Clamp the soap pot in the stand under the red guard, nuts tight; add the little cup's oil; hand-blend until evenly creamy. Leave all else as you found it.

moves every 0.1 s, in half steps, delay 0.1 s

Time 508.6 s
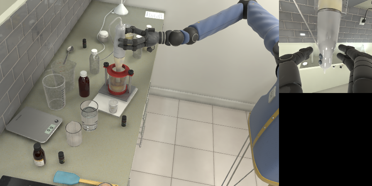C541 R492690566400501491509500400078t500449676i515550678m485550678e663675644

hold
Re506512498
hold
Re509514498
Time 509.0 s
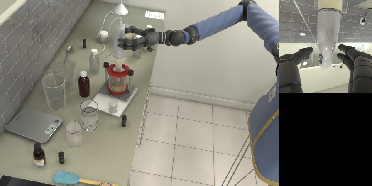C541 R492690566400501491509500400078t500449676i515550678m485550678e664679644

hold
Re507520497
hold
Re507518497
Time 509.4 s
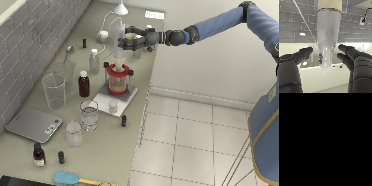C541 R492690566400501491509500400078t500449676i515550678m485550678e665682644

hold
Re507518497
Re509522495
Re509522495
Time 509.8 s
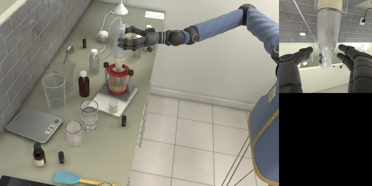C541 R492690566400501491509500400078t500449676i515550678m485550678e665686643

Re507516497
Re506520495
Re509522495
Re508524494
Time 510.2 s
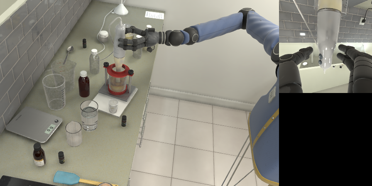C541 R492690566400501491509500400078t500449676i515550678m485550678e666691642

Re508526494
Re507526492
Re508528491
Re508530491
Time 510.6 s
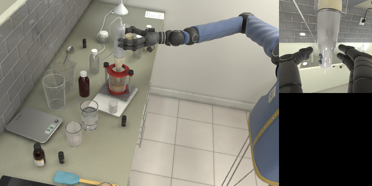C541 R492690567400501491509500400078t500449676i515550678m485550678e667697640

Re508532491
Re507534489
Re507536487
Re510538487
